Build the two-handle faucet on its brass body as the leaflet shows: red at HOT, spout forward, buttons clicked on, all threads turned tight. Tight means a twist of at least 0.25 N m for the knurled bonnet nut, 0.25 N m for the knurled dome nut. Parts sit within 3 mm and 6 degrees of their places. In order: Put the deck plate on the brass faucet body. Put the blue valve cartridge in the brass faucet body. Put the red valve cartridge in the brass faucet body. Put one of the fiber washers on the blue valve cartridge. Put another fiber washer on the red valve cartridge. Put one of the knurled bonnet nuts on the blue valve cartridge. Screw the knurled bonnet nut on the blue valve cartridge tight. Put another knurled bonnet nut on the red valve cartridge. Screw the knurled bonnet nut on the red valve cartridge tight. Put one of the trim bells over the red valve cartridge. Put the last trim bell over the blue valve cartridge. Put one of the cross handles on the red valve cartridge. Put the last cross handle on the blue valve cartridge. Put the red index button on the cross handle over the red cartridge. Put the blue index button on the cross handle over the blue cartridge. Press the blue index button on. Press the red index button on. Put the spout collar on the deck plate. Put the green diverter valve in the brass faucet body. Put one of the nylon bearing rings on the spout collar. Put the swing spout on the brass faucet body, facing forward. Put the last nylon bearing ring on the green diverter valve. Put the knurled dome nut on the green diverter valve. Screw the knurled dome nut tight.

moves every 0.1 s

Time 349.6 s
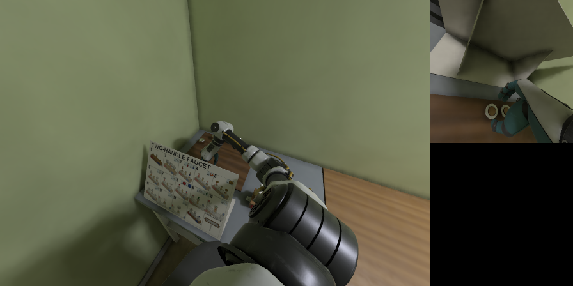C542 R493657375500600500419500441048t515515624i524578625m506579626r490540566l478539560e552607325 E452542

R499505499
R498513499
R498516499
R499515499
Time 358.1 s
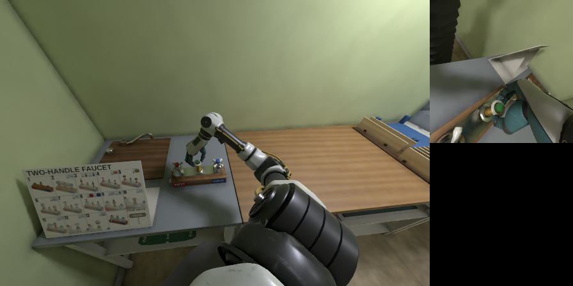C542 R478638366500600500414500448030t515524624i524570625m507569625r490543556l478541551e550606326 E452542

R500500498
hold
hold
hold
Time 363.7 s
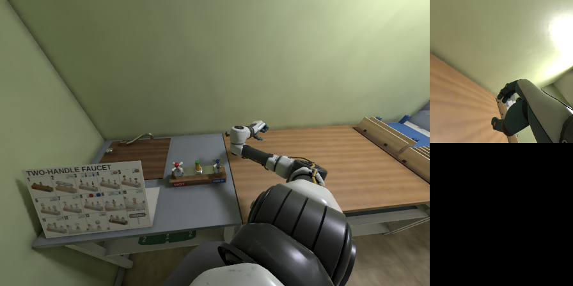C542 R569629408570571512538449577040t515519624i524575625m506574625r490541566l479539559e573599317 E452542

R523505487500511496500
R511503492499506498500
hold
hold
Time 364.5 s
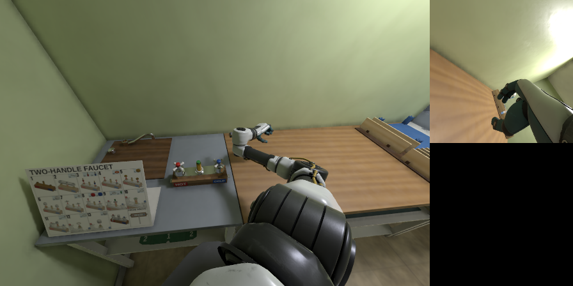C542 R573630405572569506543449574040t515519624i524575625m506574625r490541566l479539559e572600317 E452542

B521503535
B529505548
B536507559
B541508567
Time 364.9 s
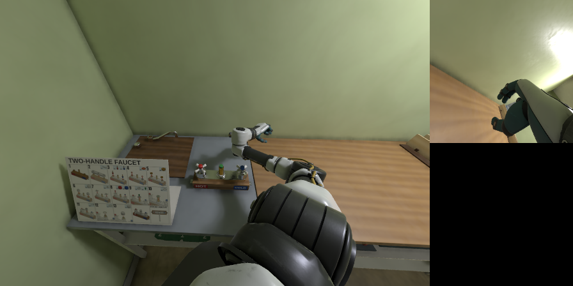C542 R573630405572569506543449574040t515519624i524575625m506574625r490541566l479539559e575601313 E452542

B542508570
B542508571
B540508567
B537507562
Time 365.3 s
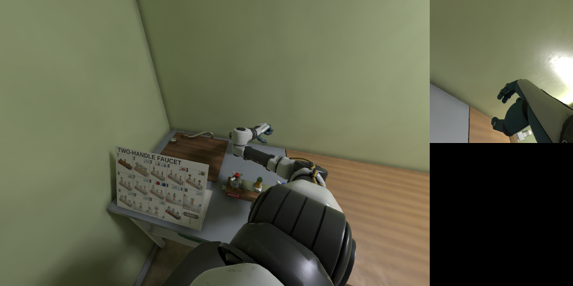C542 R574630405572569506543449574040t515519624i524575625m506574625r490541566l479539559e577599313 E452542

B532506553
B525504541
B516502527
B507501513
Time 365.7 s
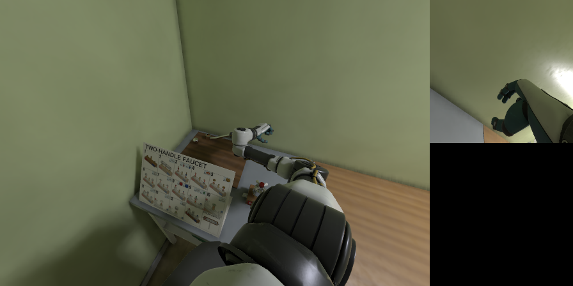C543 R575630404572569506543449575040t515519624i524575625m506574625r490541566l479539559e576599315 E452542

B505499510
B511496521
B521493537
B529491551
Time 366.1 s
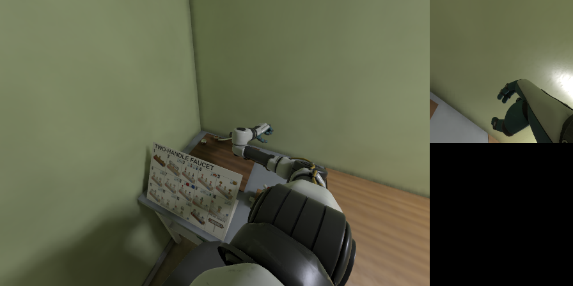C542 R573629407572569507543448574040t515519624i524575625m506574625r490541566l479539559e573600316 E452542

B535490561
B538489565
B535490562
B530491554
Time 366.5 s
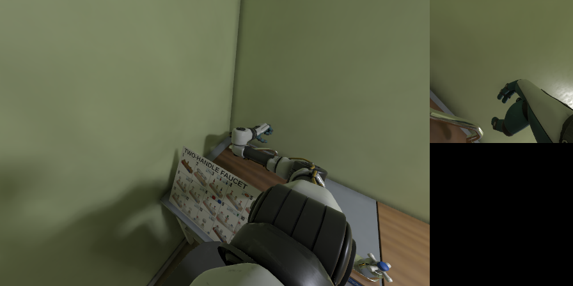C543 R574630404572569506543449575040t515519624i524575625m506574625r490541566l479539559e576600311 E452542

B523493542
B514496525
hold
hold
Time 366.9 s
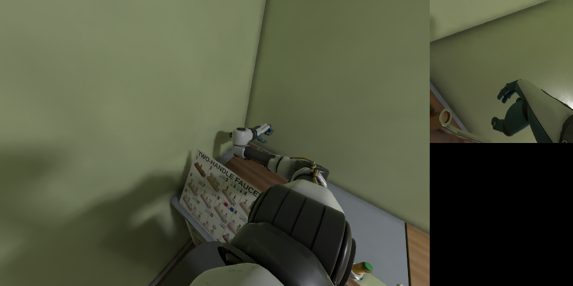C543 R574630404572569506543449574040t515519624i524575625m506574625r490541566l479539559e575599315 E452542

hold
hold
hold
hold
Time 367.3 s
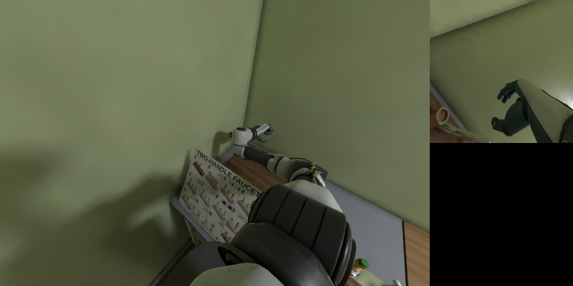C542 R574630405572569506543449574040t515519624i524575625m506574625r490541566l479539559e573600317 E452542

hold
hold
hold
R502498497500504500500
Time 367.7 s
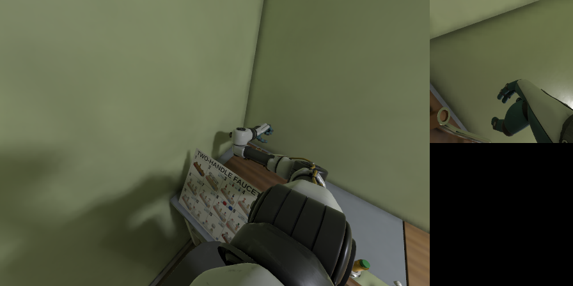C542 R574630405572569506543449574040t515519624i524575625m506574625r490541566l479539559e573600317 E452542

R505500496501508499500
R510508494501510499500
R516516490501509498500
R517520488502499498500
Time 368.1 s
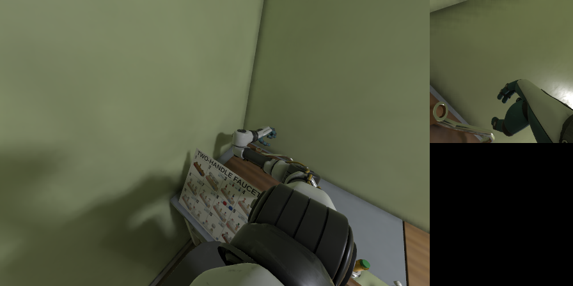C542 R580635402574568498551447568040t515519624i524575625m506574625r490541566l479539559e569604316 E452542

R517522486502487498500
R514519487502481498500
R510518489501480499500
R506516493500484500500
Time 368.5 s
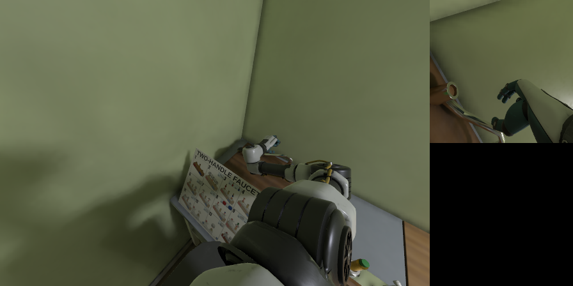C542 R585643398573566517532444576040t515519624i524575625m506574625r490541566l479539559e584593310 E452542

R502513496500490501500
R499508499500495500500
hold
R499499500
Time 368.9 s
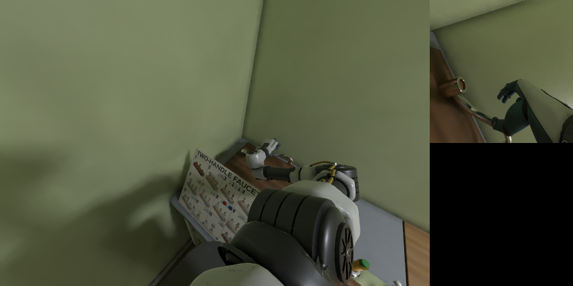C542 R585648398571566524525444579040t515519624i524575625m506574625r490541566l479539559e587591308 E452542

hold
hold
R499506499
R499514499500501501500
R499518500
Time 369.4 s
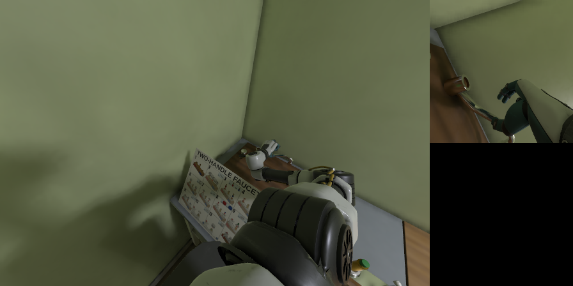C542 R586651398571566524526444579040t515519624i524575625m506574625r490541566l479539559e585597306 E452542

R499518500
R499515499
R499510499
R499505500
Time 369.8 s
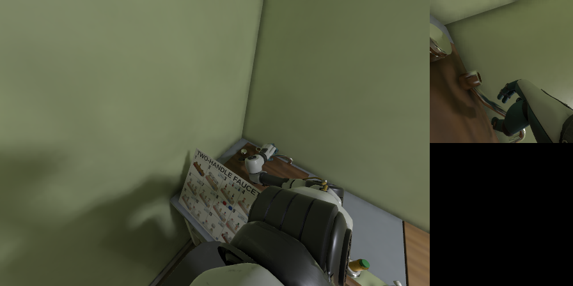C542 R586659398571567524526444579040t515519624i524575625m506574625r490541566l479539559e580605302 E452542

hold
hold
Rt500504500i500496500m500495500
hold
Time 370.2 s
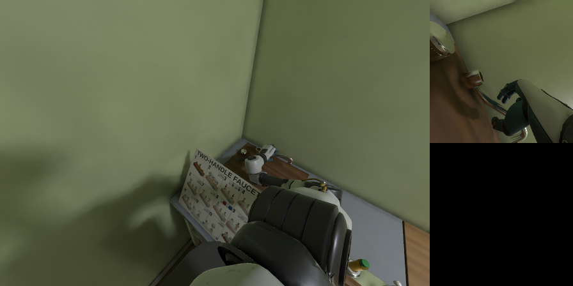C542 R586659398571567524526444579036t515521624i524573625m506571625r490541566l479539559e580606302 E452542

Ri500496500m500495500
Rt500503500i500496500m500495500
Rt500503500i500496500m500495500
Rt500503500i500496500m500495500
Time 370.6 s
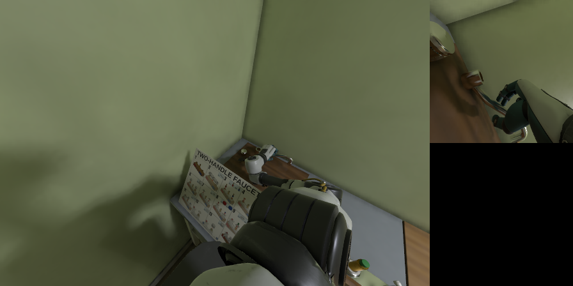C542 R586659398571567524526444579027t515525624i524568625m506565625r490541566l479539559e580606302 E452542

Rt500503500i500496500m500495500
Rt500503500i500496500m500495500
Rt500504500i500496500m500495500
Rt500504500i500496500m499500500
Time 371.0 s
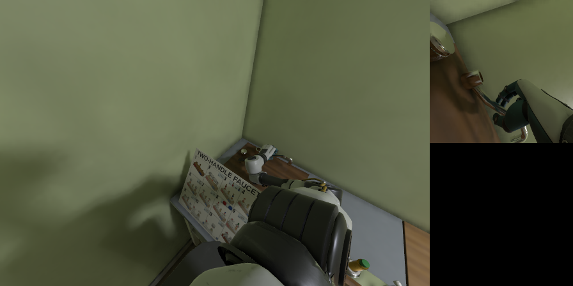C542 R586659398571567524526444579018t515528624i524563625m506560626r490541566l479539559e580606302 E452542

Rt500504500i500496500m500501499
Rt500504500i500496500
Rt500504500i500496500
Rt500499500i500499500m500501500
Rt501509497i499495498m500496499r500500499l500500499
Rt502519493i498490496m499491497r500500497l500500498
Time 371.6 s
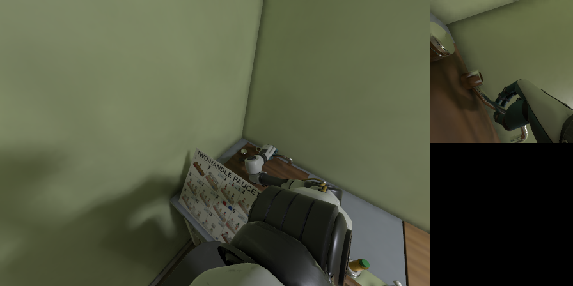C542 R586659398571567524526444579013t515533624i524560625m506561624r490541565l479539559e580606302 E452542

Rt503527489i497486494m499488494l501500497
Rm499489495r500500497
Ri498486495r500500497l501501497
hold
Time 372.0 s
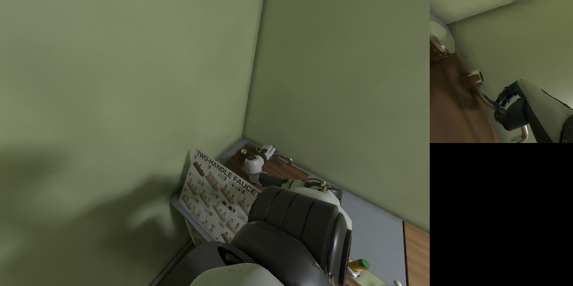C542 R586659398571567524526444579011t515534623i524559625m506560624r490540561l479539555e580606302 E452542

Rr500500497l500500498
Rr500500497l500500498
hold
R498497500
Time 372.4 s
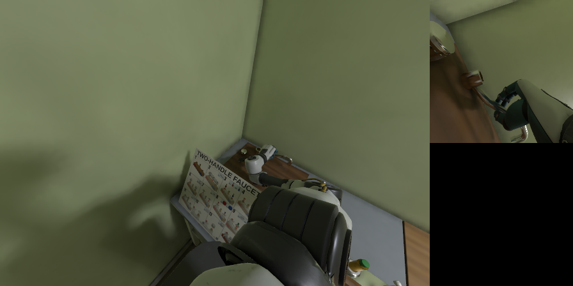C542 R586659398571567524526444579011t515534623i524559625m506560624r490540559l479540553e580606302 E452542

R497497500r500501498l500501498
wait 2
Rr499501499l500501499
hold
R498497500
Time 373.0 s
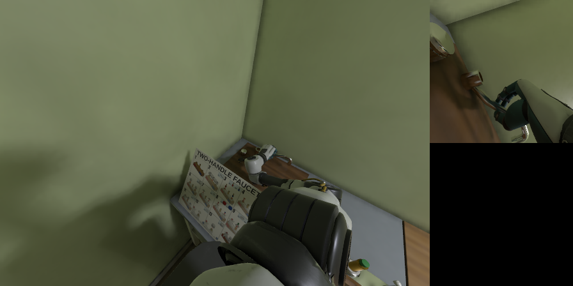C542 R585659398571567524526444579011t515534623i524559625m506560624r490542556l478541551e579606302 E452542

R498494500r500502499
R498491500
R499488500
R499489500
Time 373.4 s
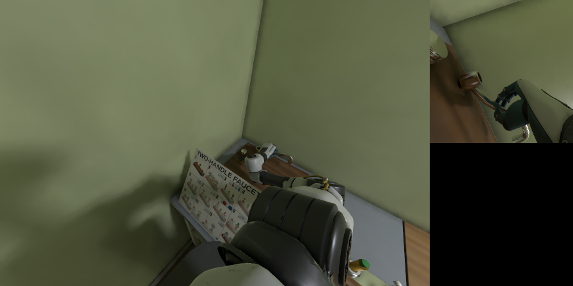C542 R585656398571567524526444579011t515534623i524559625m506560624r490543556l478541551e581603303 E452542

R498493499
hold
hold
R499498500
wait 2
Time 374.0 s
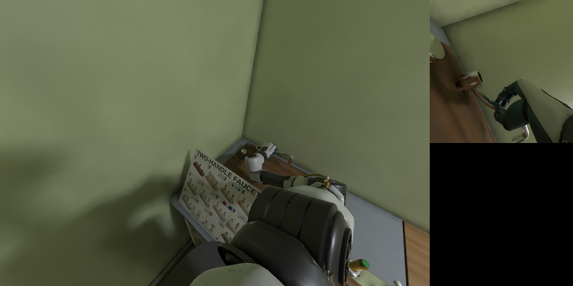C542 R585655398571567524526444579011t515534623i524559625m506560624r490543556l478541551e582602303 E452542

R498491500
R498483500
R498479500
R496479500
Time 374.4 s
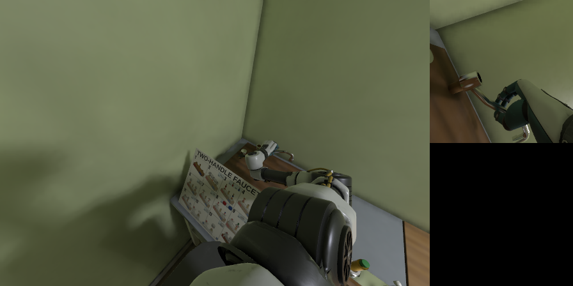C542 R585650398571567524526444579011t515534623i524559625m506560624r490543556l478541551e585596306 E452542

R489479501
R482479502500501500500
R477479503500502499500
R473478504500502499500
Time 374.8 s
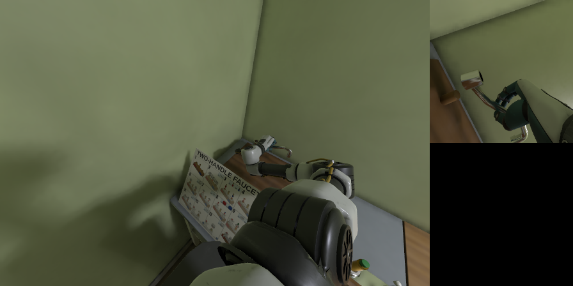C542 R578642399571566523527444579011t515534623i524559625m506560624r490543556l478541551e584592310 E452542

R472478503500502500500
R472478502500502500500
R473478501500503500500
R475477498500503500500t502525490i497486494
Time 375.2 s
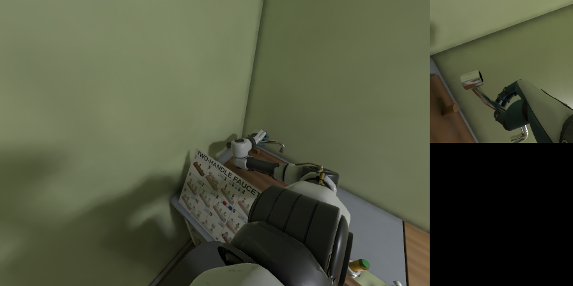C542 R567633400572567520530444578011t515534623i524559625m506560624r490543556l478541551e577600311 E452542

R479478495500503499500
R485480493500503499500
R492486492500503500500
R496491492
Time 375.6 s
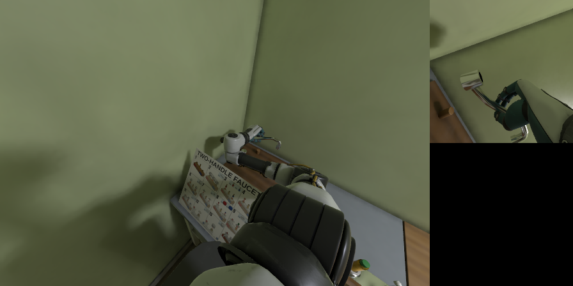C542 R560626398573566517533444576011t515534623i524559625m506560624r490543556l478541551e573603313 E452542

R499495495500501500500
hold
hold
hold
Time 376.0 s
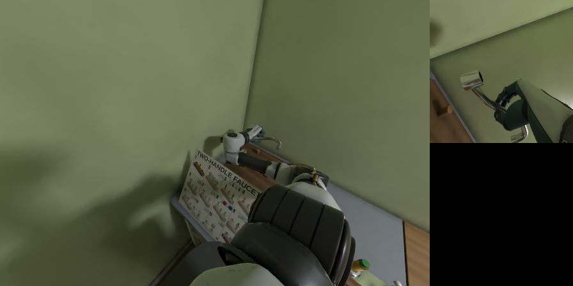C542 R560625397573567516534444576011t515534624i524559625m506560624r490543556l478541551e574603313 E452542

B497501496
B489505485
B477511470
B466516456
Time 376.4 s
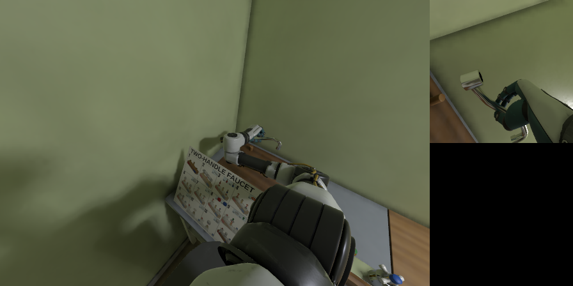C543 R561626395573566516534445576011t515534623i524559625m506560624r490543556l478541551e576602310 E452542

B457520444
B451524435
B449525432
B449525431
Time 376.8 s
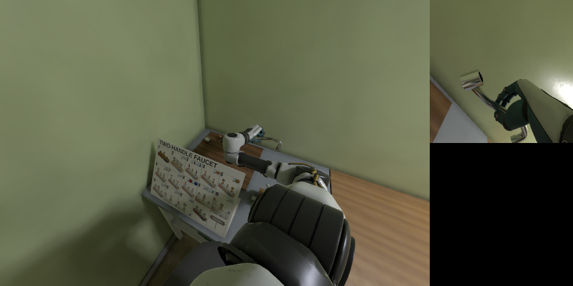C542 R560625396573567516534444576010t515534623i524559625m506560624r490543556l478541551e569602318 E452542

B454523437
B460520445
R496500503500500499500 B468516457
B479511471
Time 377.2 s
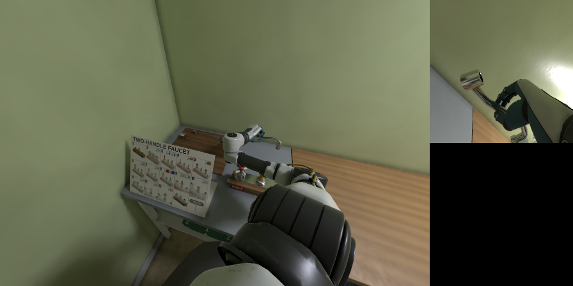C542 R560625398573567517534444576010t515534623i524559625m506560624r490543556l478541551e570604317 E452542

B490505486
B493500491
B484499482
B469500466
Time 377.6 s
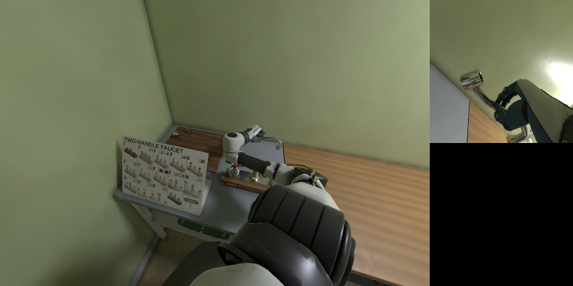C543 R562626396573566516533445576010t515534623i524559625m506560624r490543556l478541551e574603312 E452542

B456501452
B446502442
B440502435
B440502434
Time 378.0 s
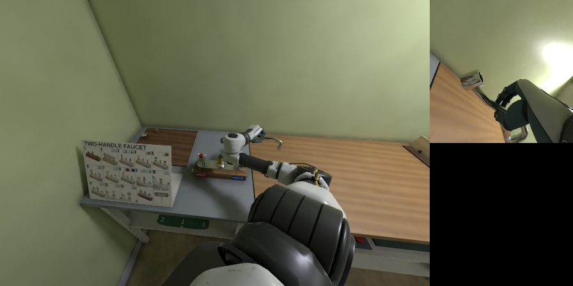C542 R560625396573566517534444576010t515534623i524559625m506560624r490543556l478541551e569601317 E452542

B442503435
B448503441
R495497501 B458501452
B469500464
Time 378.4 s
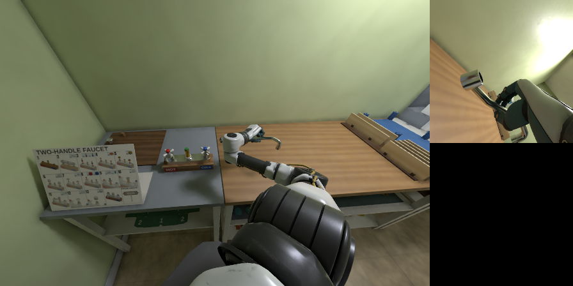C542 R559624397573566517534444576010t515534623i524559625m506560624r490543556l478541551e569604317 E452542

B482500479
hold
Rt504525490i497485494
hold
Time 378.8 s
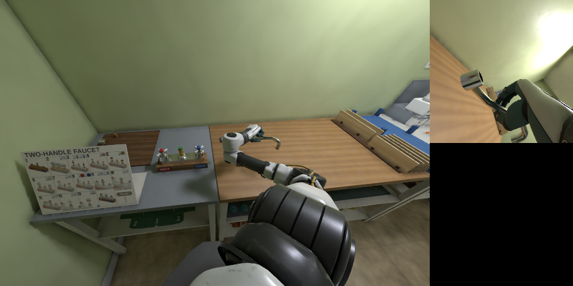C542 R560625397573566516534444576010t515534624i524559625m506560624r490543556l478541551e572604313 E452542

hold
hold
hold
hold
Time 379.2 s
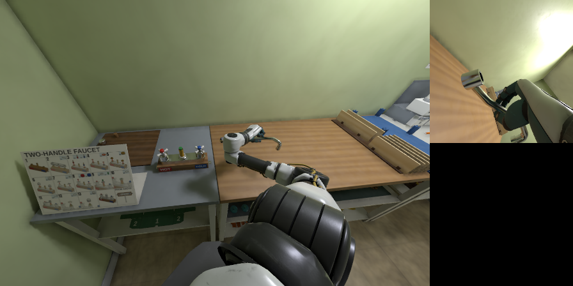C542 R560625397573566516534444576010t515534624i523559625m506559624r490543556l478541551e573603313 E452542

hold
hold
R493494499
R488490497
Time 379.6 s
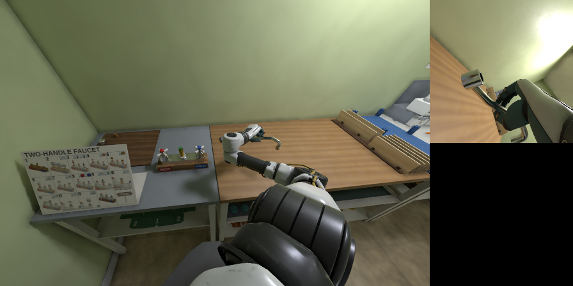C542 R559624396573566517533444576010t515534624i523559625m506559624r490543556l478541551e573603313 E452542

R481489495500499500500
R475491494499499499500
R471492493499499499500
R468493493499499499500
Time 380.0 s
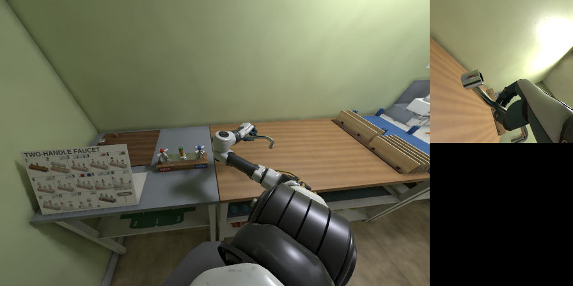C542 R548620394573566517532445577010t515534624i523559625m506559624r490543556l478541551e563612312 E452542

R467494493500498499500
R467494492500498499500
R468495492
R468495492499499499500
